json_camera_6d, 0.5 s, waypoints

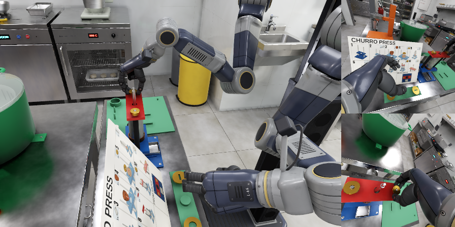R -131 -80 764, -4 81 58, -97 -17 18, 21, tips 14 28 124, 24 64 125, 6 64 124, -10 41 58, -21 41 52. L 76 135 487, -23 11 97, 96 -13 24, 59, tips 15 -9 124, 23 -84 125, 6 -84 125, -10 -41 66, -21 -39 60. Base. Camera 643, 4 -81 -59
{"right": {"position": [-0.131, -0.080, 0.764], "rotation": [-0.248, 0.559, -0.791, -0.968, -0.173, 0.181], "gripper": 0.021, "thumb": [0.014, 0.028, 0.124], "index": [0.024, 0.064, 0.125], "middle": [0.006, 0.064, 0.124], "ring": [-0.010, 0.041, 0.058], "little": [-0.021, 0.041, 0.052]}, "left": {"position": [0.076, 0.135, 0.487], "rotation": [-0.154, -0.985, 0.079, 0.962, -0.131, 0.241], "gripper": 0.059, "thumb": [0.015, -0.009, 0.124], "index": [0.023, -0.084, 0.125], "middle": [0.006, -0.084, 0.125], "ring": [-0.010, -0.041, 0.066], "little": [-0.021, -0.039, 0.060]}, "base": [0.000, 0.000, 0.000]}

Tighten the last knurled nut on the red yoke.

{"right": {"position": [-0.131, -0.081, 0.765], "rotation": [-0.936, 0.174, -0.307, -0.351, -0.563, 0.748], "gripper": 0.006, "thumb": [0.017, 0.046, 0.118], "index": [0.022, 0.056, 0.123], "middle": [0.006, 0.057, 0.122], "ring": [-0.010, 0.042, 0.056], "little": [-0.021, 0.041, 0.051]}, "left": {"position": [0.076, 0.135, 0.487], "rotation": [-0.154, -0.985, 0.080, 0.962, -0.131, 0.241], "gripper": 0.059, "thumb": [0.015, -0.008, 0.124], "index": [0.023, -0.084, 0.125], "middle": [0.006, -0.084, 0.125], "ring": [-0.010, -0.041, 0.065], "little": [-0.021, -0.039, 0.060]}, "base": [0.000, 0.000, 0.000]}
